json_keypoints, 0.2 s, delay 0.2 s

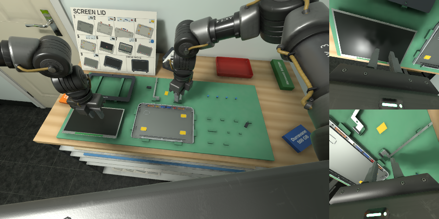R 536 -130 66, -1 0 -100, 74 -67 0, 36. L 467 225 84, 0 -1 -100, -23 -97 1, 28. Base. Head -7 58. Camera 119 -9 628, 53 -7 -85, -13 -99 0
{"right": {"points": [536.8, -129.8, 185.5, 515.3, -111.2, 65.6, 556.9, -148.7, 65.4]}, "left": {"points": [467.4, 226.2, 204.2, 461.8, 202.0, 84.4, 473.0, 248.8, 84.1]}, "base": [0.0, 0.0, 0.000], "head": [-0.126, 1.007]}

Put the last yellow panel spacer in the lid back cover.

{"right": {"points": [592.8, -84.4, 169.0, 566.7, -72.8, 49.1, 618.6, -95.4, 48.9]}, "left": {"points": [477.9, 262.7, 204.1, 472.5, 238.9, 84.2, 483.8, 285.7, 84.0]}, "head": [-0.123, 1.007]}
